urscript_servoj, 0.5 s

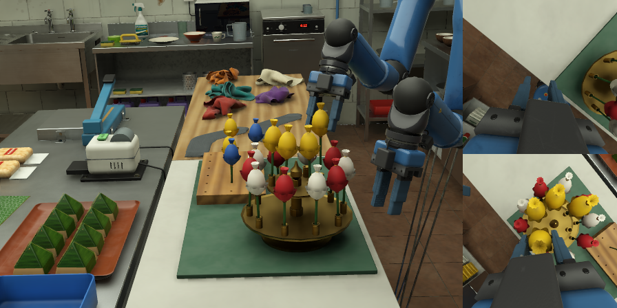R joints -51 27 100 1 -102 -9, 433 229 307, 25 34 -91, 87 -50 5, 46. L joints 52 1 122 6 -109 -19, 333 502 218, 21 12 -97, 50 -87 0, 38. Torso joints 842. Base. Camera 605 1625 738, 3 -94 -34, -100 -2 -4
servoj([-0.8901, 0.4675, 1.7448, 0.0250, -1.7744, -0.1589]) # right
rq_move(129) # right
servoj([0.9006, 0.0188, 2.1235, 0.0971, -1.9111, -0.3358]) # left
rq_move(153) # left
set_torso([0.842])
set_base([0.000, 0.000, 0.0000])

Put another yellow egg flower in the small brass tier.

servoj([-0.8889, 0.4524, 1.7488, 0.0283, -1.7521, -0.1581]) # right
rq_move(142) # right
set_base([0.000, 0.000, 0.0002])
